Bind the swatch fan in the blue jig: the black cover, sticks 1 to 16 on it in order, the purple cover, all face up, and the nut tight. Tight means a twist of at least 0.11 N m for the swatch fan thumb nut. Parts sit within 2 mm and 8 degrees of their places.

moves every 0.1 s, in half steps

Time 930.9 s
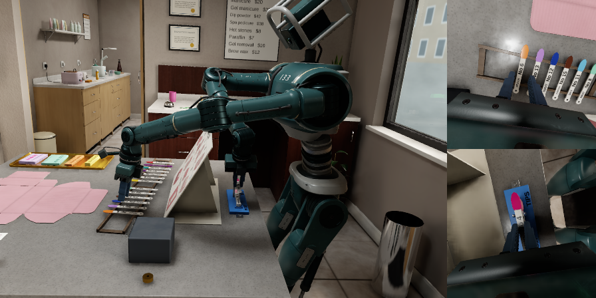C516 R520616547498593536600500504012e493525584 L425619509481598502506500600029e497538476

hold
hold
R500504500e498508504
R502510500e496522508
R502522500e497538510 Le500502498
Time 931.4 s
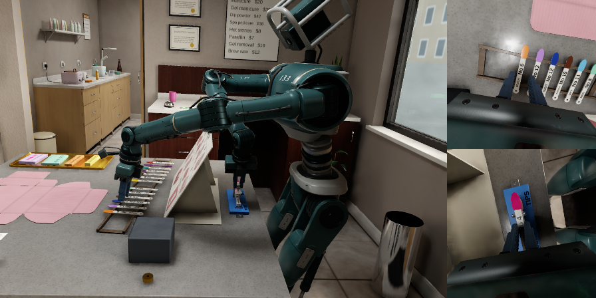C516 R520618547498593536600500504012e493527585 L425619509481598502506500600029e497538476

R500530500
R500536500
R500536500e502536502
R500526500e501538510
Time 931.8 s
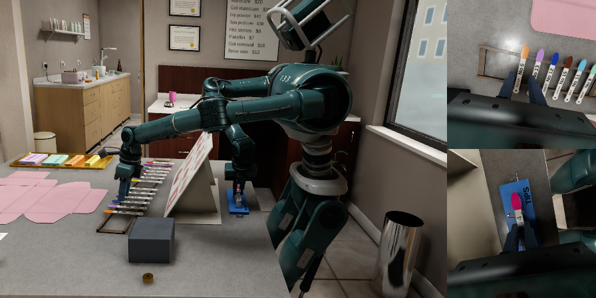C516 R520624547499593536600500504012e493534585 L425618509481598502506500600029e497539476

R500516500e501530510
R500508498e500512504
R500504500500500500516e500506502
R500500500
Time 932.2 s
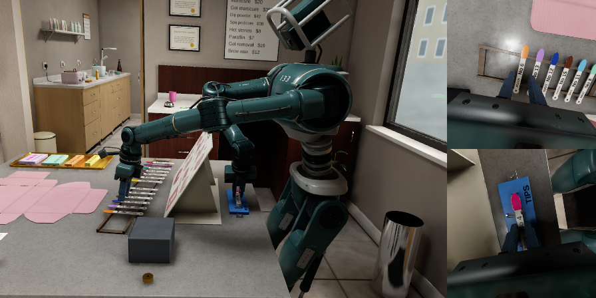C516 R520626547499593536600500504020e493538586 L425619509481598502506500600029e497539476

hold
hold
R500498500
R500484500
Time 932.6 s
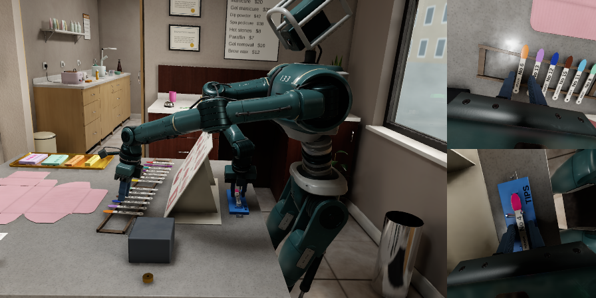C516 R520626547499593536600500504028e493539586 L425619509481598502506500600029e497539476

R498466500
R498436502
R498410506500498500500
R493392524500488500500
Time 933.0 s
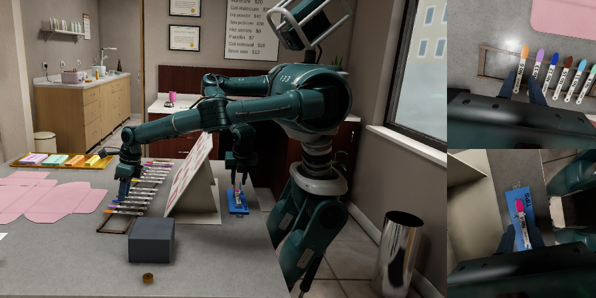C516 R520611548498593536600500506028e492531589 L425619509481598502506500600029e497539476

R489384545502476500500
R486382559504468500500
R484382567506462500500
R482382569504462502500
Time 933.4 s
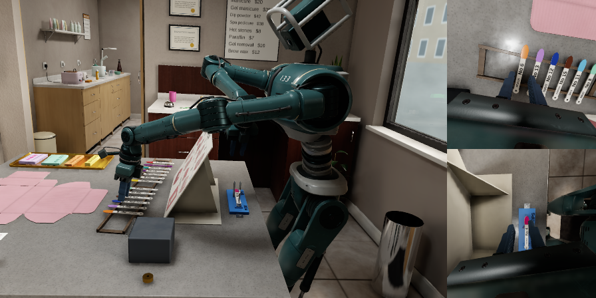C516 R517586560489593536596500529028e491514602 L425619509481598502506499600029e497539476

R480384571504462502500
R469392576504460500500
R453404579502460498500
R431422584498462496500e557460649
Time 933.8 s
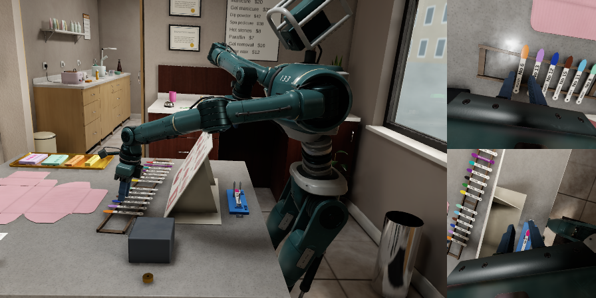C516 R510564576479593532584500555028e497500625 L425619509481598502506499600029e497539476

R415444585496466494500e567480652
R403470580492470492500e566514636
R394492575491474491500
R390512575491476491500
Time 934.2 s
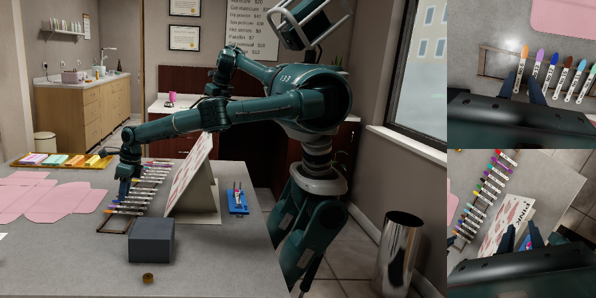C516 R489559593479596521571500571028e510502653 L425619509481598502506500600029e497539476

R390524573494476492500
R392538573494476492500
R396548572496474494500
R400562574498472496500
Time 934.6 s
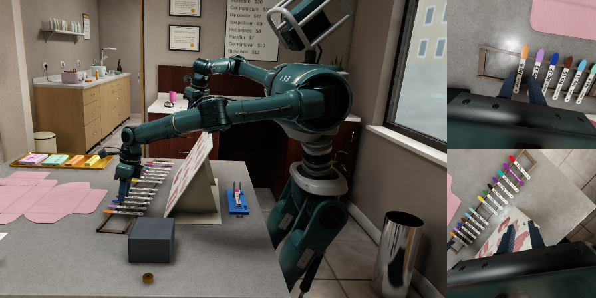C516 R468567608481597513557500582028e517512665 L425619509481598502506500600029e497539476

R408572574500470498500
R414582571500468502500
R420590571500468504500
R424596571502468504500
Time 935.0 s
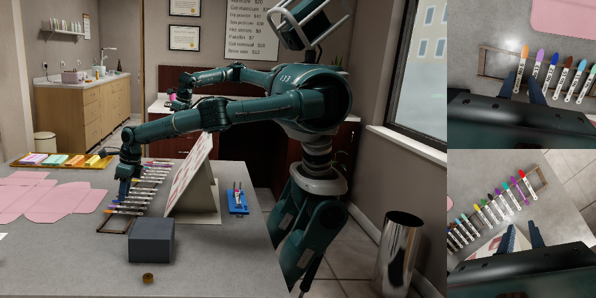C516 R450584624478597508537500593028e519521668 L425619509481598502506500600029e497539476

R426598569502468504500
R428598566500466504500
R430598566500466506500
R435594560500470506500
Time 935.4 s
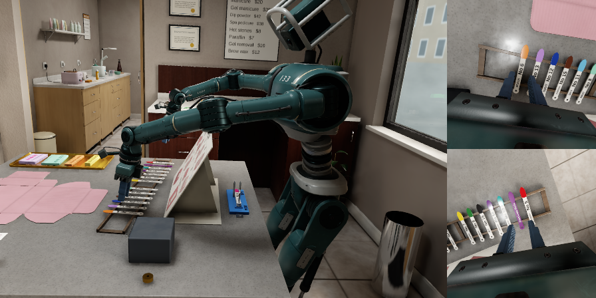C516 R436603639474597504514500599028e517529666 L425619509481598502506500600029e497539476

R447588547500476504500
R468568526500486502500
R487550509
R496526498
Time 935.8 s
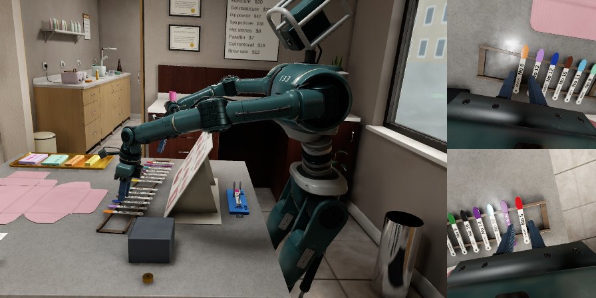C516 R430616644473596501506500600028e513536662 L425619509481598502506500600029e497539476

hold
R500502498
hold
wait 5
R500508498
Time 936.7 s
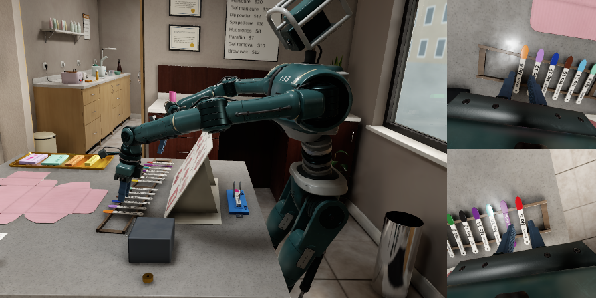C516 R430616644473596501506500600028e513537662 L425619509481598502506500600029e497539476

R500518498
R502534500
R502544502
R500548500500498502500
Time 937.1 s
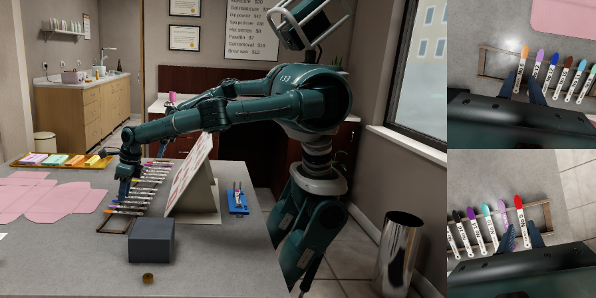C516 R430623644473596501506500600028e512540660 L425619509481598502506500600029e497539476

R500544500
R500534500
R500522500
R500512500
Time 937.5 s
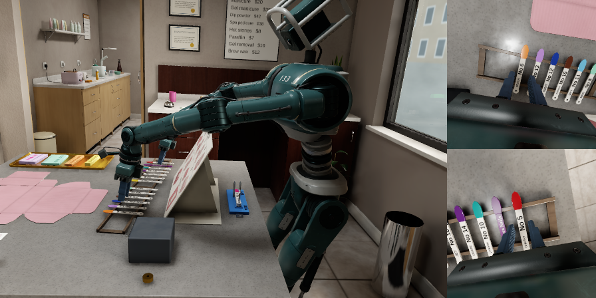C516 R430630644472596501505500600028e511544659 L425619509481598502506500600029e497539476

R500504500502500500472
hold
R500498500500500500500
hold
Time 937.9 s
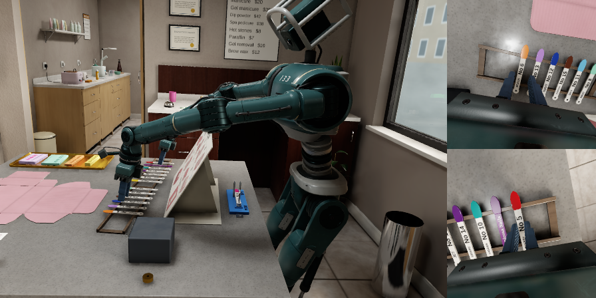C516 R430630644472596502505499600013e511544658 L425619509481598502506500600029e497539476

R500500500
hold
R500498500
R500486500
R502468498500502500500e503476510
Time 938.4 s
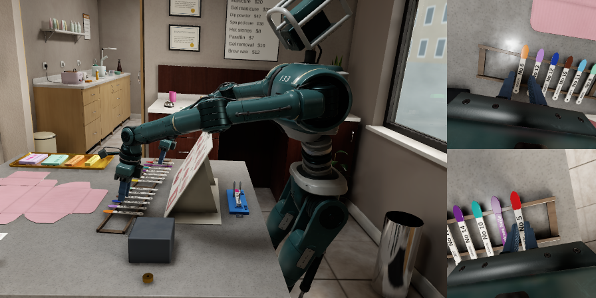C516 R430629644472596502505500600012e511543659 L425619509481598502506500600029e497539476

R511438489500506498500
R523414479500512498500
R536398462500518498500
R547394451500524496500
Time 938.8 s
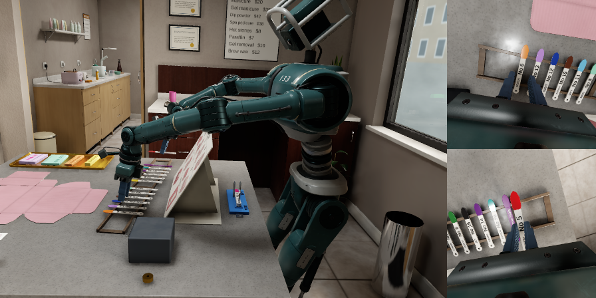C516 R435613639473596504513500599012e514534664 L425619509481598502506500600029e497539476

R555392445500528494500
R557392442500528494500
R555394445498528496500
R553392443498528496500e504452500
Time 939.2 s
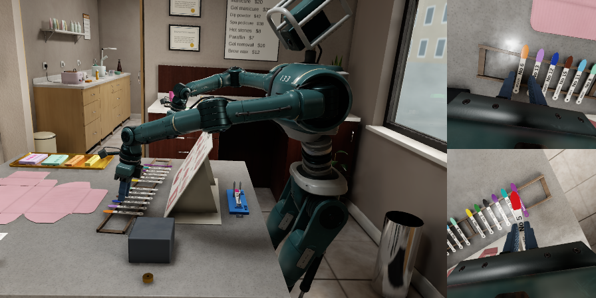C516 R446591627477597508532500595012e518525667 L425619509481598502506500600029e497539476

R555392443498530496500
R557392440500530494500
R565400440500528494500
R572408436500528496500
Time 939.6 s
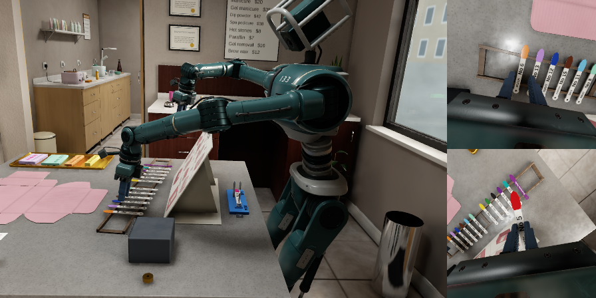C516 R456571617481597511549500587012e518515666 L425619509481598502506500600029e497539476

R584426431498530498500
R594442428498530498500
R604462428500528500500e484460473
R610480427502528500500e480458467
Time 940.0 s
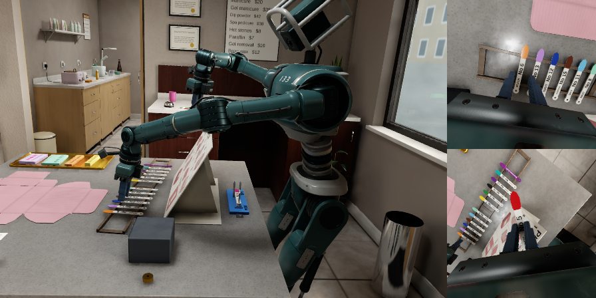C516 R477556600484598515568500574012e515508661 L425619509481598502506500600029e497539476

R614500429502528500500
R610516429502528500500
R604536426500530500500
R595554422500532500500
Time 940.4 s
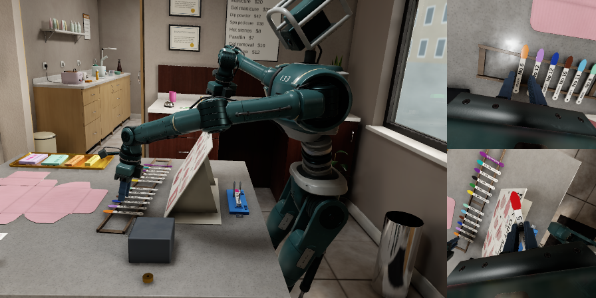C516 R499558585486597520581500558012e508501650 L425619509481598502506500600029e497539476

R584574423502534500500e439494387
R570588426502534500500e442510377
R554600429500536500500e449532379
R544608431500536500500e457552380
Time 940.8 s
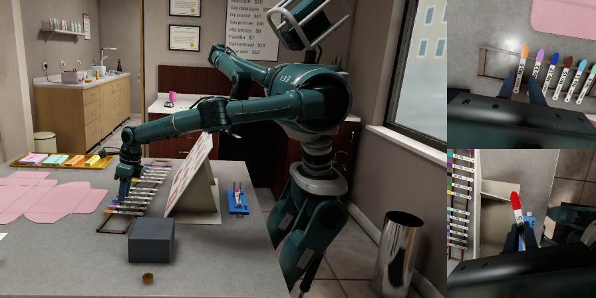C516 R514576570490596525593500536012e496503625 L425619509481598502506500600029e497539476

R538610434500536500500
R536610434500536500500
R531604442500532500500
R525592454500524500500
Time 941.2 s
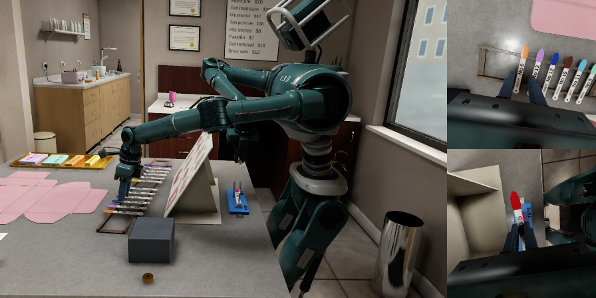C516 R521599557497596528599500512012e490518603 L425619509481598502506500600029e497539476

R516570473500514500500
R507544490
R500522498
hold
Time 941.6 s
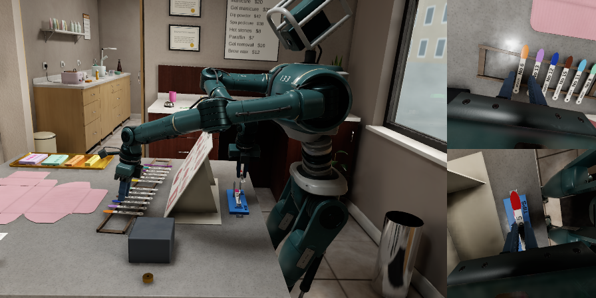C516 R523610553498596528600500505012e490526597 L425619509481598502506500600029e497539476

hold
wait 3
R500498500
hold
hold
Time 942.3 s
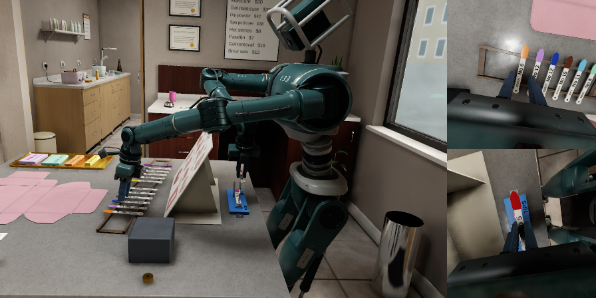C516 R523609553498596528600500506012e490526597 L425619509481598502506500600029e497539476

hold
R495504490500502500500
R493508480
R490512473500502500500
R490512473500502500500
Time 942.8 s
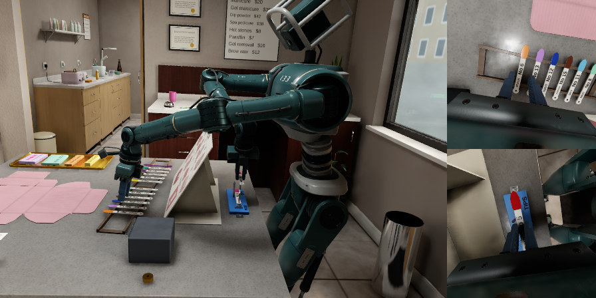C516 R522611550499596528600500504012e491527595 L425619509481598502506500600029e497539476

R491510481
R495510488
R498510494
R500508498
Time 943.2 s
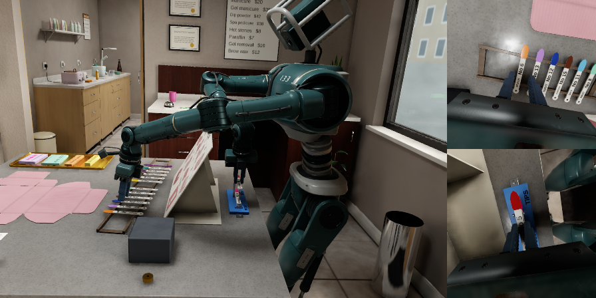C516 R520613547499596528600500504012e491529593 L425619509481598502506500600029e497539476

R500506500
R500506500
R500508500
R500510500
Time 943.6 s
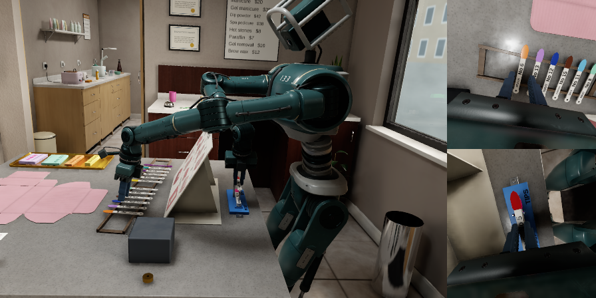C516 R520614547499596528600500504012e491530592 L425619509481598502506500600029e497539476

R500510500
R500508500
R500506500
R500502500
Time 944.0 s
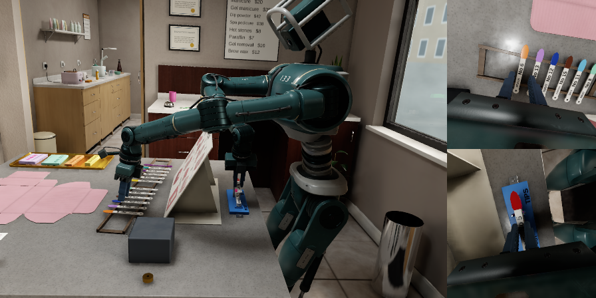C516 R520616547499596528600500504012e491531592 L425619509481598502506500600029e497539476

hold
hold
R500508500 L498508500
R498518502 L498516500
R500532502 L500532500
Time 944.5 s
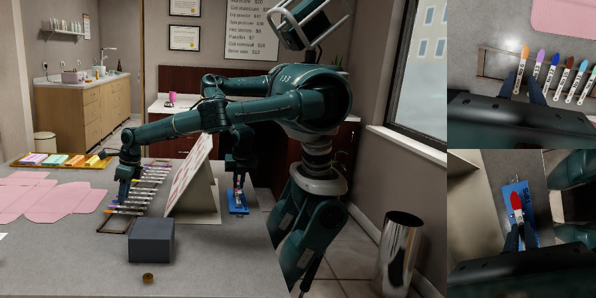C516 R520618547499596528600500504012e491532592 L424620509481598502506500600029e497540477

R500540500 L500542500
R500538500 L500548500498500500500
R500526500 L498544500
R500512500 L500536500
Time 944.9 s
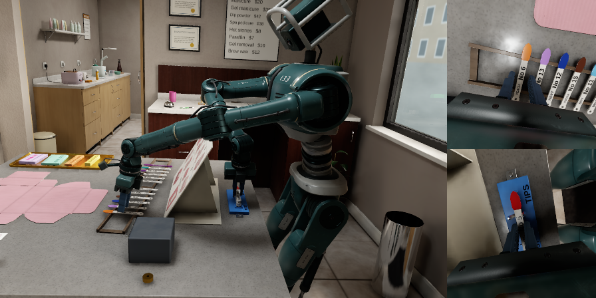C516 R520625547499596528600500504012e492537591 L424629509481598501506500600029e498546481

R500504498500502500516 L500524500
hold
R500500500500500500500
hold
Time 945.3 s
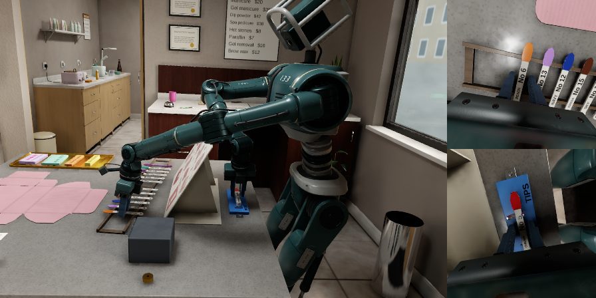C516 R520626547499596528600500503028e492537590 L424632509481598501506500600029e498548482

L500500498500500500472
hold
hold
hold
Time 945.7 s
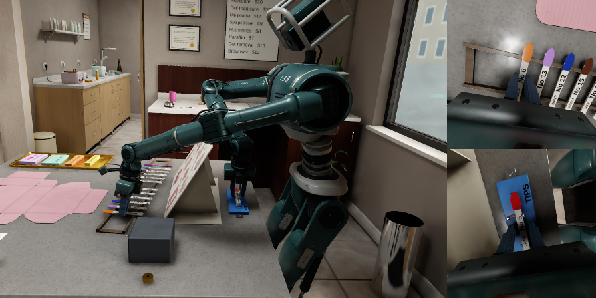C516 R520626547499596528600500503028e492537590 L424632509481598501506500600013e498548482

hold
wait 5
R500498500
R500486500
R500468500 L500498500
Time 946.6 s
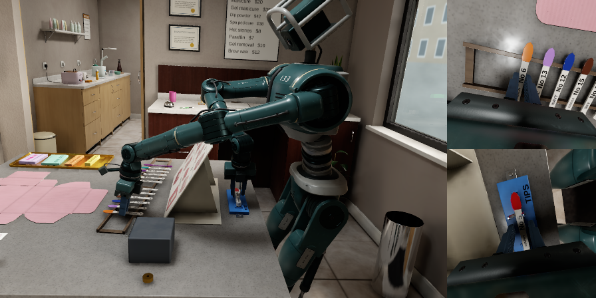C516 R520624547499596528600500503028e492536591 L424632509481598501506500600013e498548482

R500440500 L500486500
R498414504500498500500e493440514 L502470502
R495394518500488500500 L510440503500506500500
R492386533502476500500 L522416507500512498500
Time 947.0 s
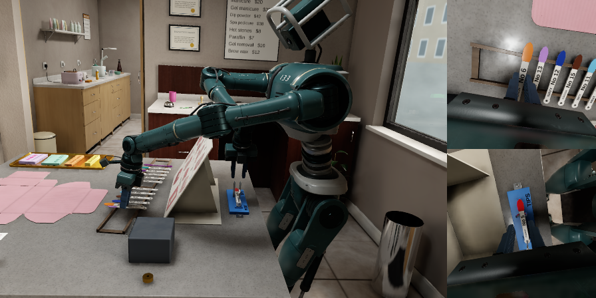C516 R520605549498596528600500509028e491525595 L426623510481598501509500600013e498543478

R491382545502468500500 L541398512500520496500
R487380549502464500500 L557392519500528496500
R485378551502462500500 L565386520500532496500
R479382551502460500500 L567388520500532494500
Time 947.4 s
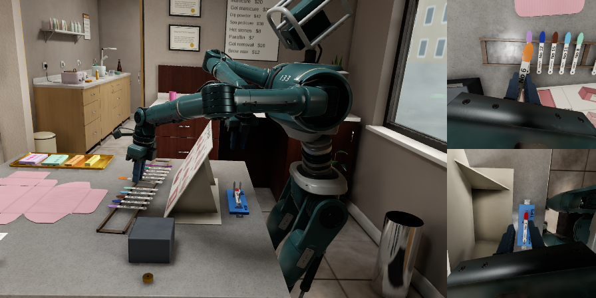C516 R517580559490596526594500534028e492508608 L437601513483599504528500596013e500528465

R461390552500454500500 L567388520498532494500e522432461
R439402554498450498500 L567388520498534494500e522430471
R413426551496446494500 L567388522498534494500
R392452545494446492500 L569390520498532494500
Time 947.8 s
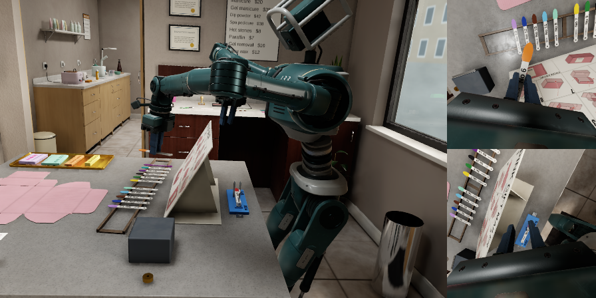C516 R503561570484597518575500566028e498500631 L451578517488599506549501587013e505514457

R380480535494448492500 L573396522498532494500
R376502530493450490500e516538563 L582404525500532496500
R375524526495454490500e509538542 L596420528500532496500
R377540523496458492500 L606436532500530498500
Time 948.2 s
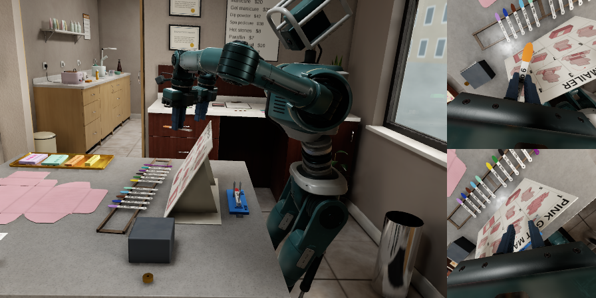C516 R478562577486599508549500587028e502508645 L469559523491599508568500574013e510504453

R383558519496462494500 L616458535500526498500
R389572515498466496500 L621478539502524500500e517474491
R398586510500472496500 L623498539502520500500e512478497
R406596506500476498500 L625514539504518500500e506484504
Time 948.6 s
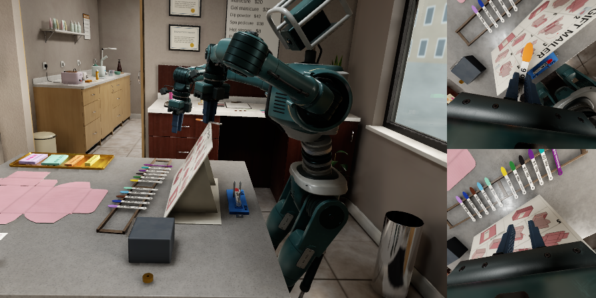C516 R455577580489599504528500596028e499518644 L494555530491599510578501562013e514498451

R412602503498480500500 L621528541504518502500e495490514
R412606503500480500500 L617540543504520502500e484494529
R414606503500480500500 L599564546504526500500e469506544
R416604503500480500500 L577586547504532500500
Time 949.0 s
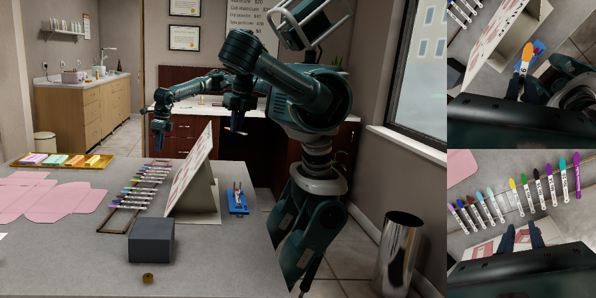C516 R437598582490599502514500599028e495529636 L517566538492599514588501548013e511497457

R426600502500482500500 L547606547504538500500
R440590500500486500500 L521618545504542500500
R464570498 L500624540504544500500e455578547
R484548495 L490622535504542500500e467578544
